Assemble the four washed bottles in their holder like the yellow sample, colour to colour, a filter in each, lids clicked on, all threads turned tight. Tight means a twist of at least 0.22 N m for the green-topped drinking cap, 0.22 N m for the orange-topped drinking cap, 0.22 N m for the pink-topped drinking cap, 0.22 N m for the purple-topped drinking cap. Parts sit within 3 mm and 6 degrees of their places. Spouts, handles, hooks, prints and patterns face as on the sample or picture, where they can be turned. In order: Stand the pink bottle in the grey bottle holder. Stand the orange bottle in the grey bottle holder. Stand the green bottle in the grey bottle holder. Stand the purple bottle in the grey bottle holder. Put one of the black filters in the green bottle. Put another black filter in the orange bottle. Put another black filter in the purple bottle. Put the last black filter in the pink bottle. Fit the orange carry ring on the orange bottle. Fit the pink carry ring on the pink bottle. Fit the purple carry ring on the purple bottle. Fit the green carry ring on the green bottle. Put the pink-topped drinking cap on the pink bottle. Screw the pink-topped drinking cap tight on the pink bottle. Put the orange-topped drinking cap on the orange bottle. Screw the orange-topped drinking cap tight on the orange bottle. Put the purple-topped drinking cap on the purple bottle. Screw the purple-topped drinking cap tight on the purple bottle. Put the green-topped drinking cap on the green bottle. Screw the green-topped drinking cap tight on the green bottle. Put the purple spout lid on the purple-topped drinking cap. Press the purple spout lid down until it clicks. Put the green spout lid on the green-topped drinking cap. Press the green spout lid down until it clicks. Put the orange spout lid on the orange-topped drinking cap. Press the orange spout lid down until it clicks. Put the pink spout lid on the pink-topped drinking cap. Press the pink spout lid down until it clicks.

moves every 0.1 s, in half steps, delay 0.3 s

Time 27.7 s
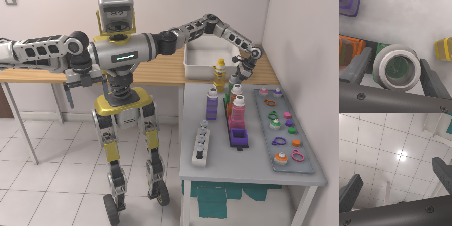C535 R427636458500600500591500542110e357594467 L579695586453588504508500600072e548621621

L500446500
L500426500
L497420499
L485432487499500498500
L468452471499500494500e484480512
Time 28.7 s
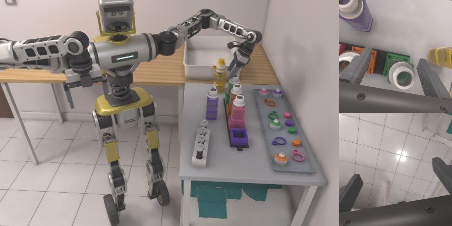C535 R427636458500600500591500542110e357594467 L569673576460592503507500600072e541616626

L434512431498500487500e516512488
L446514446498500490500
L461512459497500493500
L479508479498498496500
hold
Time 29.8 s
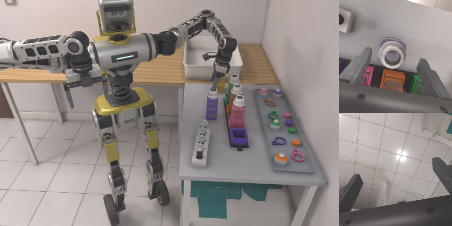C535 R427636458500600500591500542110e357594467 L549676555474597501507500600072e544617624

L500580500500512500500
L500568500500506500500
L500546500
L500524500
hold
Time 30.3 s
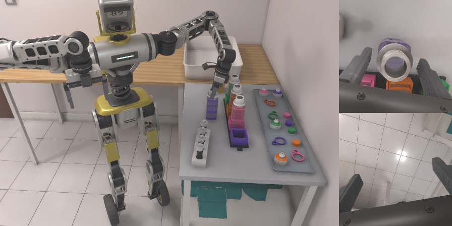C535 R427636458500600500591500542110e357594467 L549693555474597505520500598072e549617619

hold
L500498500500500500478
hold
L500500500
hold
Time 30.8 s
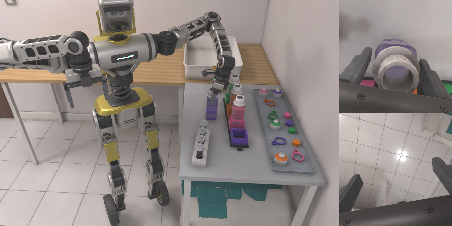C535 R427636458500600500591500542110e357594467 L549697555475597505521500598072e550618618

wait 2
L498478496500500500490
L498456486
L494454459500498500500
L490462427500496500500
L498468408500494500500
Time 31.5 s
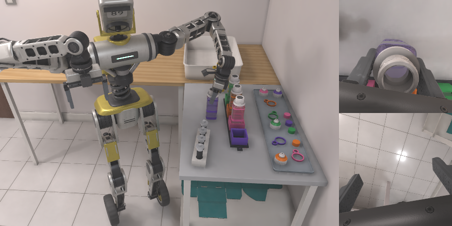C535 R427636458500600500591500542110e357594467 L549694554475597505521500598058e550618618

L508472401500492500500
L522478401500492500500
L536480403500492500500
L554484413497492499500
L568488424497492499500
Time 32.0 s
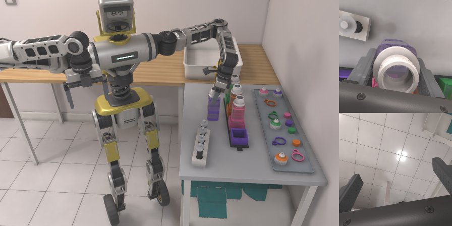C535 R427636458500600500591500542110e357594467 L549684533474597505516499599058e562626599

L579490438499494498500
L583494450499494498500e510506438
L570500465499494498500
L554502479
L531504492
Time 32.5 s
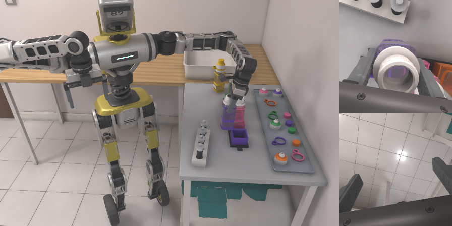C535 R427636458500600500591500542110e357594467 L566681511474597502509500600058e567632579

hold
L501500502500500500500
hold
L500502500
L497510499
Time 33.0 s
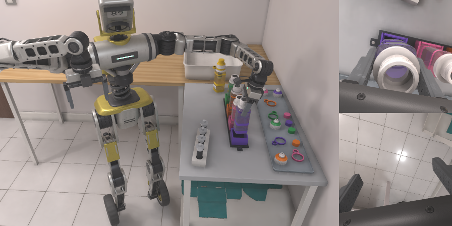C535 R427636458500600500591500542110e357594467 L576681507474597502507500600058e567632575

L497522499
L498540501
L500552500
L500550500
L501560502
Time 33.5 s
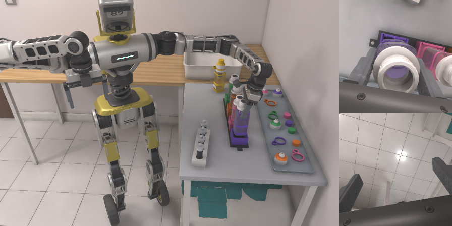C535 R427636458500600500591500542110e357594467 L575686507474597502507500600058e567633575

L502554504
hold
hold
hold
L501502502502500499515
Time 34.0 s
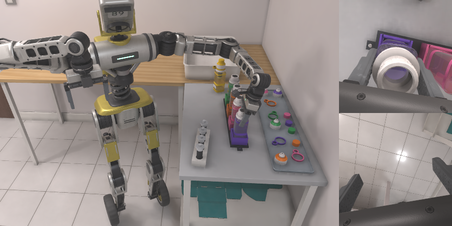C535 R427636458500600500591500542110e357594467 L575695507474597501507501600057e567636575

hold
L501500502
hold
hold
hold
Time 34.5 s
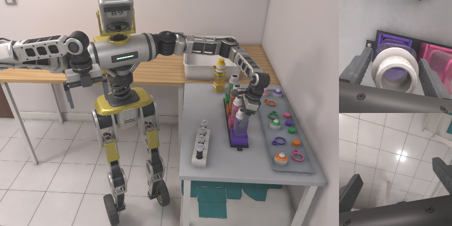C535 R427636458500600500591500542110e357594467 L575695508475597501507500600072e567636575

hold
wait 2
L500472500
L500442500
L500422500
L496418500
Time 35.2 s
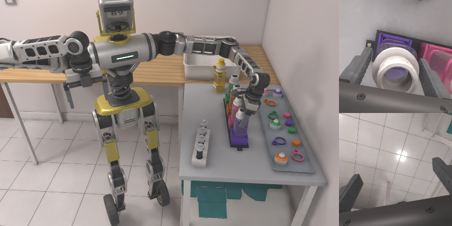C535 R427636458500600500591500542110e357594467 L575695507475597502507500600072e567635575

L479440503501498497500
L460470508501498493500
L437502512499496489500
L418526514499494485463
L410542516499494483500
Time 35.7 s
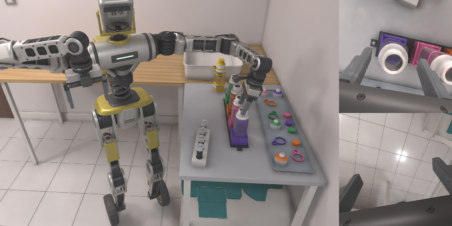C535 R427636458500600500591500542110e357594467 L572677508476597502506500600072e567631577

L408550517499496483500
L411552518499496485500
L416550515500494487500
L431540513501496488500
L449530509500498491500e503508483
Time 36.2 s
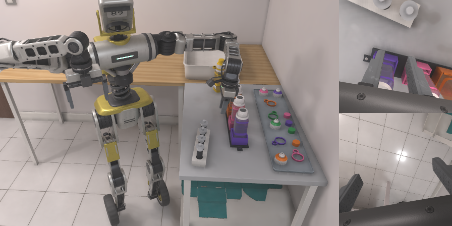C535 R427636458500600500591500542110e357594467 L550686512492600500502500600035e566632583

L474516506e501498488
L492504502
hold
hold
L502516499
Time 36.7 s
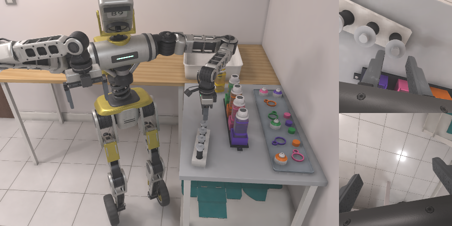C535 R427636458500600500591500542110e357594467 L536694515500600500499500600035e567634580

L502532499
L502532499
L500524500
L500514500
hold
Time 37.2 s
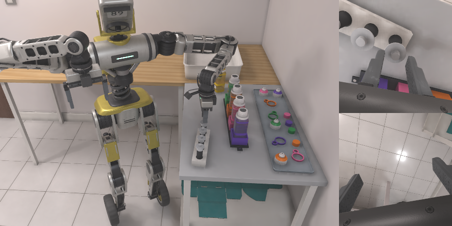C535 R427636458500600500591500542110e357594467 L536699514500600500499500600035e567635579

hold
L500500500500500500474
hold
hold
hold
